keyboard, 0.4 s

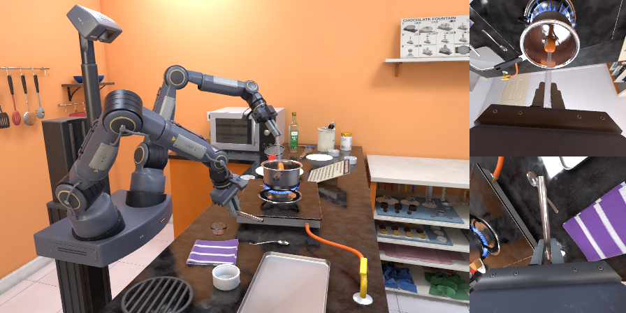R -5 456 1091, 27 91 32, -59 42 -69, 12. L 170 248 1402, 50 76 -41, 64 0 77, 12. Base. Camera 1430, 0 24 97, 100 1 0

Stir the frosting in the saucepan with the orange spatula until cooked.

R> x12 L> d23 r2 s19 i8 j9 x11
